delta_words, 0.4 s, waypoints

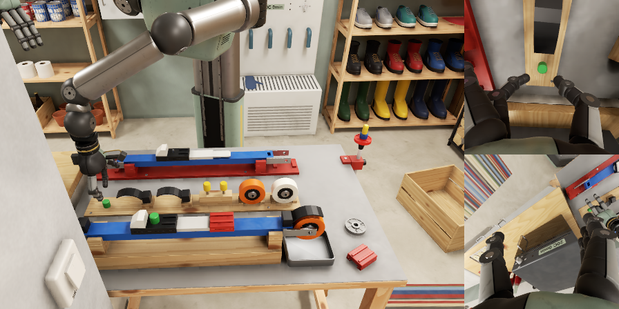R -641 319 1022, 0 100 0, 89 0 -46, 126, tips 0 -75 145, 23 74 147, 0 74 147, -23 74 147. L -400 693 779, 1 100 0, 3 0 -100, 39, tips 0 29 144, 23 -102 129, 0 -28 146, -23 -102 129. Base. Camera 768, -1 59 81, 100 2 0

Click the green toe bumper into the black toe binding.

R right 0 tipaway 0 L left 2 down 36 near 2 close 18t500490500i500500501m500510500r500500501 B500500500
